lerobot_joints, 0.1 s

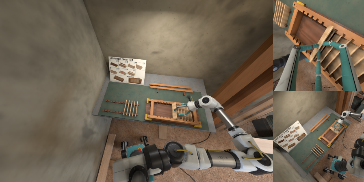R joints 78 112 -90 105 -55 69 -88, 341 -455 95, 18 50 -85, -29 -80 -53, 18, tips 0 -5 199, 17 11 200, -18 11 200. Torso joints 290. Base. Camera 114 -26 999, 50 -10 -86, -21 -98 -1
{"j1.pos": 78.4, "j2.pos": 112.1, "j3.pos": -89.9, "j4.pos": 105.1, "j5.pos": -54.9, "j6.pos": 69.3, "j7.pos": -88.1, "grip.pos": 10, "thumb_x.pos": 0.0, "thumb_y.pos": -4.6, "thumb_z.pos": 198.9, "index_x.pos": 17.5, "index_y.pos": 10.7, "index_z.pos": 200.2, "middle_x.pos": -17.5, "middle_y.pos": 10.5, "middle_z.pos": 199.6, "t1.pos": 290.0, "forward.pos": 0.0, "left.pos": 0.0, "turn_left.pos": 0.0}

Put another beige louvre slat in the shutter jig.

{"j1.pos": 78.4, "j2.pos": 112.8, "j3.pos": -91.1, "j4.pos": 106.7, "j5.pos": -55.2, "j6.pos": 66.8, "j7.pos": -87.9, "grip.pos": 8, "thumb_x.pos": 0.0, "thumb_y.pos": 5.7, "thumb_z.pos": 194.9, "index_x.pos": 16.6, "index_y.pos": 2.9, "index_z.pos": 199.1, "middle_x.pos": -16.7, "middle_y.pos": 2.9, "middle_z.pos": 198.4, "t1.pos": 290.0, "forward.pos": 0.0, "left.pos": 0.0, "turn_left.pos": 0.0}
